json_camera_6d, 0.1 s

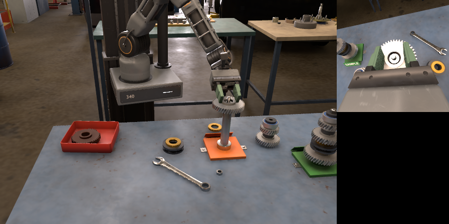R 205 -51 988, 9 81 -58, -100 4 -9, 47. Base. Camera 636, 0 -88 -47
{"arm": {"position": [0.205, -0.051, 0.988], "rotation": [0.044, -0.588, -0.808, -0.995, 0.043, -0.086], "gripper": 0.047}, "base": [0.000, 0.000, 0.000]}

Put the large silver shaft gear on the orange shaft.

{"arm": {"position": [0.205, -0.023, 1.003], "rotation": [0.045, -0.588, -0.808, -0.995, 0.041, -0.086], "gripper": 0.035}, "base": [0.000, 0.000, 0.000]}
